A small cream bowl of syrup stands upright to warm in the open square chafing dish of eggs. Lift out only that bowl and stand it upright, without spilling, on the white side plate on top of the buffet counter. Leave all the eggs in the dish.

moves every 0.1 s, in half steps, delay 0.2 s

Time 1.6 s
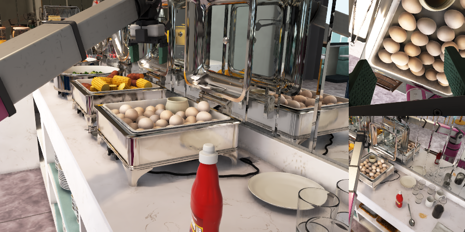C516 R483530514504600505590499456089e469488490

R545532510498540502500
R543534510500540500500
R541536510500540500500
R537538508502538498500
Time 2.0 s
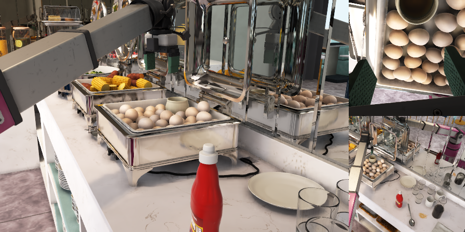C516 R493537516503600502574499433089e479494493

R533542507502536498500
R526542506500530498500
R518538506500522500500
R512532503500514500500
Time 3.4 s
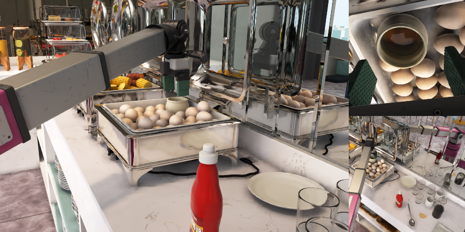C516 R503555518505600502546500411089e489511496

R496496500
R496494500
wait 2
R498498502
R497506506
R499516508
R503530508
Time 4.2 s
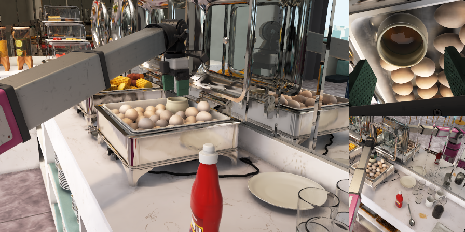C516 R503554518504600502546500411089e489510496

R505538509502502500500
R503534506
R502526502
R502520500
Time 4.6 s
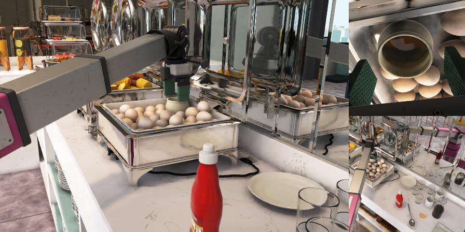C516 R504560520504600502545500411089e490516498

R502516502
R500508502
hold
hold
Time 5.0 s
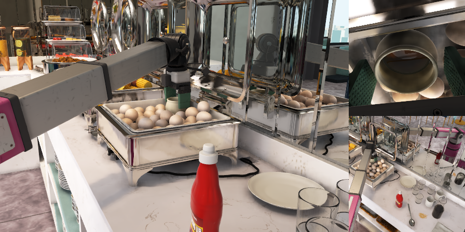C516 R505565521504600503545500411089e490520498

R498496500500500498460
R498496500500500498460
R498496500500500500460
R498498500500500500490
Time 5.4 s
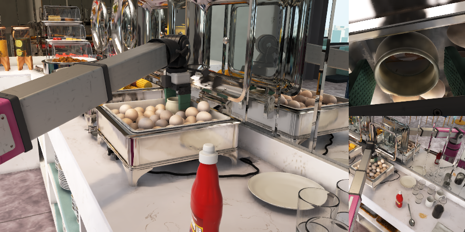C516 R505566521505600503545500411083e490521498

R498498500500500500490
R498498500500500500490
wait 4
R498486500
R498474500498500500500
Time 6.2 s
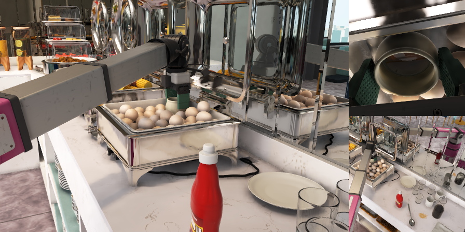C516 R505566521505600503545500411075e490521498

R498454500
R498440500500500500490
R498420498500500500490
R501406492500500500490
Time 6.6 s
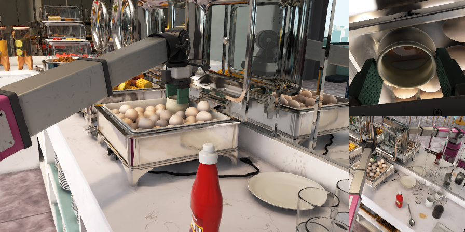C516 R505560521505600502545500411070e490517498

R510412475500500500490
R521430452
R533456423
R541472403
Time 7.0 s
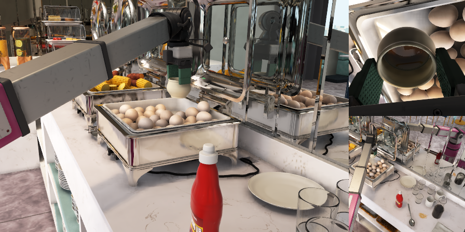C516 R506544517504600502545500411070e491502497

R546486394
R548492392
R548494392
R546494392
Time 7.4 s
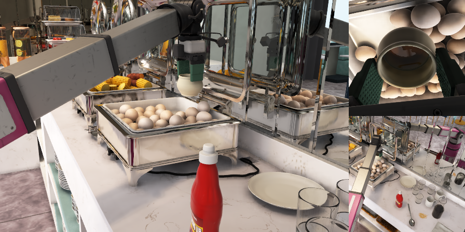C516 R515540498504600502545500411070e498498480

R546494392
R546494392
R548494394
R548494394
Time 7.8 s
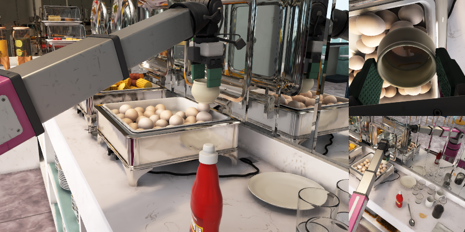C516 R525540477504600502545500411070e506498460

R548496394
R550498394
R558504399
R567510408
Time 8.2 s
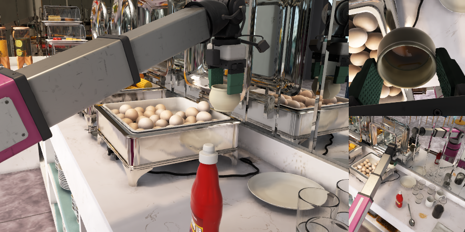C516 R534540458504600502545500411070e515498440

R578522421
R583534434
R585552450
R578566463
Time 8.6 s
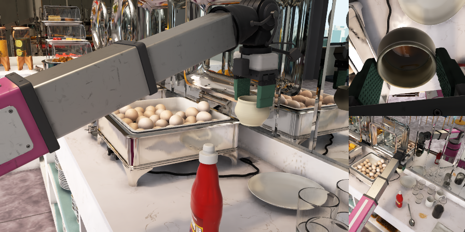C516 R550544437504600502545500411070e527501423

R567584474
R552592483
R535598489500500498500
R521592494
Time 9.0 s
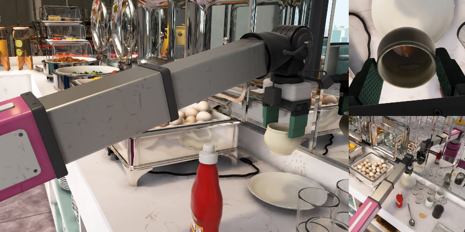C516 R565560430504600502545500411070e541513416

R507576495
R502554498
R498536500
R498522500
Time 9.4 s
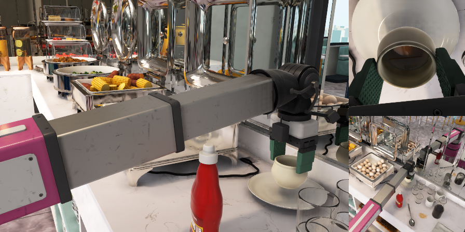C516 R569578428505600502545500411070e546530414

R498510500
hold
hold
hold
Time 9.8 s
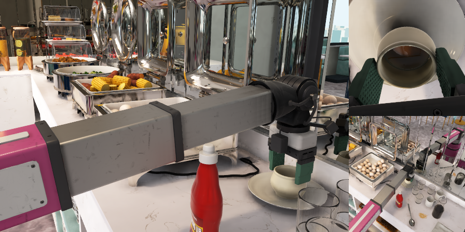C516 R570583428505600502545499411070e546536414

R498500502
R498502502502498500500
R498494500500500500500
hold
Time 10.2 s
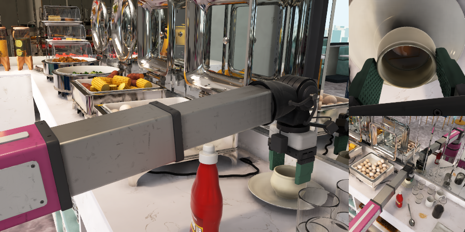C516 R570583428505600502545499411070e546536414

hold
hold
R498494502
hold
R498496502502498500525
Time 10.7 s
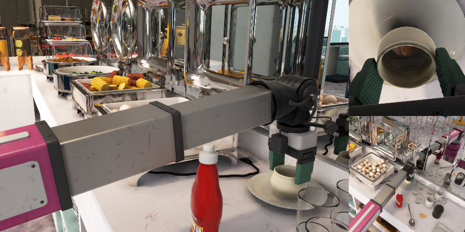C516 R570583428505600502545499411070e546536414

hold
hold
hold
hold
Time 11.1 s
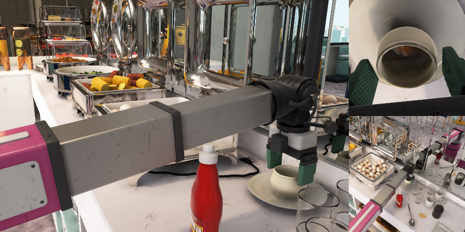C516 R570583428505600503546500411085e546536413

R498486500
R498472500
R498448500
R498430500
R498420500
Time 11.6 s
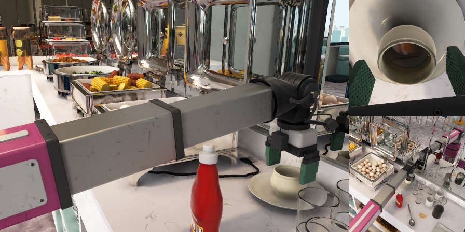C516 R569580428505600503546500411094e546534413

R498420502
R498434502
R498454502
R498476500
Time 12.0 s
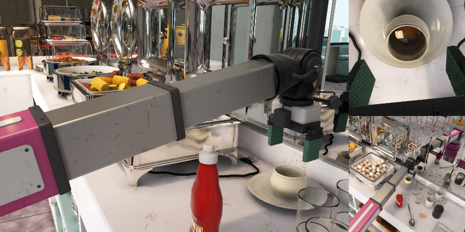C516 R570568428505600503546500411094e546521413

R498488500
hold
hold
hold
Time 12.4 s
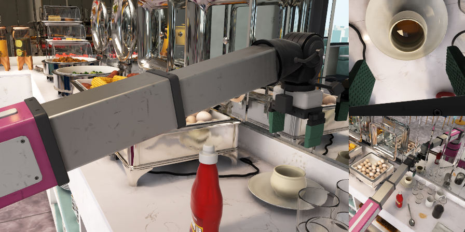C516 R569560428505600503546500411094e546516414

hold
hold
hold
hold
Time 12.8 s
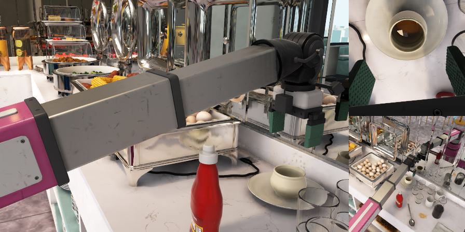C516 R570560428505600503546500411094e546516414

hold
hold
hold
hold
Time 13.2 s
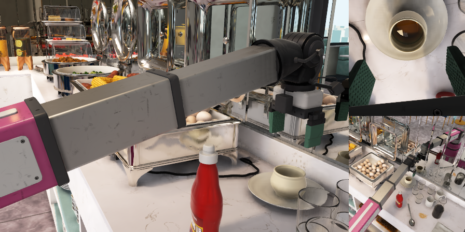C516 R570560428505600503546500411094e546516414

done
